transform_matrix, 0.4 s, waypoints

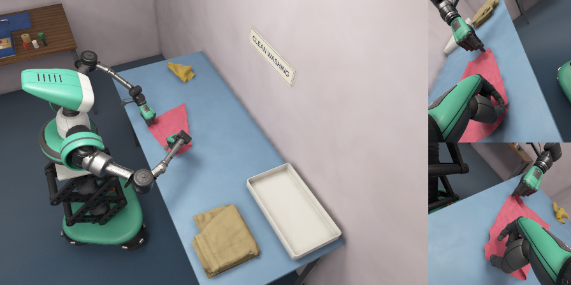R 498 -142 839, 0 -1 -100, -24 97 -1, 20, tips 15 23 124, 15 72 126, 6 44 74, -10 40 66, -22 39 60. L 429 118 826, 1 1 -100, -29 96 1, 0, tips 13 -41 122, 17 -54 124, 6 -45 63, -10 -43 56, -22 -41 51. Base. Camera 190 -1274 2320, 28 57 -77, 91 -42 2
right matrix: -0.971 -0.238 0.004 0.498 -0.238 0.971 -0.011 -0.142 -0.001 -0.012 -1.000 0.839; gripper: 0.020; thumb: 0.015 0.023 0.124; index: 0.015 0.072 0.126; middle: 0.006 0.044 0.074; ring: -0.010 0.040 0.066; little: -0.022 0.039 0.060
left matrix: -0.957 -0.291 0.006 0.429 -0.291 0.957 0.014 0.118 -0.010 0.012 -1.000 0.826; gripper: 0.000; thumb: 0.013 -0.041 0.122; index: 0.017 -0.054 0.124; middle: 0.006 -0.045 0.063; ring: -0.010 -0.043 0.056; little: -0.022 -0.041 0.051
base: 0.000 0.000 0.000

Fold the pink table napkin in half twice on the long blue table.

right matrix: -0.972 -0.233 0.006 0.497 -0.233 0.972 -0.010 -0.142 -0.003 -0.011 -1.000 0.838; thumb: 0.015 0.024 0.124; middle: 0.006 0.043 0.074; ring: -0.010 0.040 0.065; little: -0.021 0.039 0.059
left matrix: -0.959 -0.282 0.003 0.429 -0.282 0.959 0.014 0.117 -0.007 0.013 -1.000 0.832; thumb: 0.019 -0.069 0.108; index: 0.023 -0.027 0.108; ring: -0.010 -0.041 0.057; little: -0.021 -0.041 0.051
